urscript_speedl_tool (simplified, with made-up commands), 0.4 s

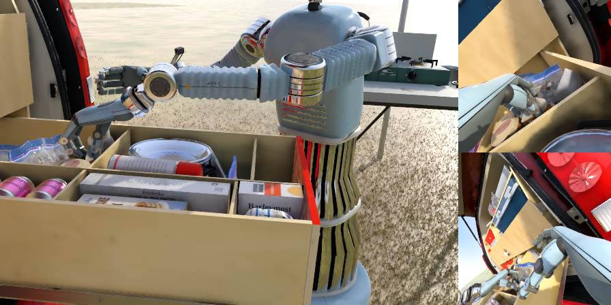R -265 238 1221, 20 10 -97, -97 -11 -21, 108, tips 16 23 126, 25 155 127, 7 155 127, -11 156 122, -28 156 103. L -296 350 948, -5 100 1, 100 5 -8, 4, tips 17 -73 127, 25 -94 127, 6 -94 127, -11 -92 123, -28 -93 106. Camera 491, 2 33 94, 100 -5 0

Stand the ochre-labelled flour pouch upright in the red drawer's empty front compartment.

right: speedl(in_tool([0.000, 0.000, 0.001, 0.00, 0.00, 0.00]), a=5)
right: rq_move(0)
right: set_thumb([0.000, 0.000, 0.000])
right: set_index([0.000, 0.000, 0.000])
right: set_middle([0.000, 0.000, 0.000])
right: set_ring([0.000, 0.000, 0.000])
right: set_little([0.000, 0.000, 0.000])
left: speedl(in_tool([-0.005, -0.006, -0.135, 0.00, 0.00, 0.00]), a=5)
left: rq_move(255)
left: set_thumb([0.000, 0.000, 0.000])
left: set_index([0.000, 0.000, 0.000])
left: set_middle([0.000, 0.000, 0.000])
left: set_ring([0.000, 0.000, 0.000])
left: set_little([0.000, 0.000, 0.000])
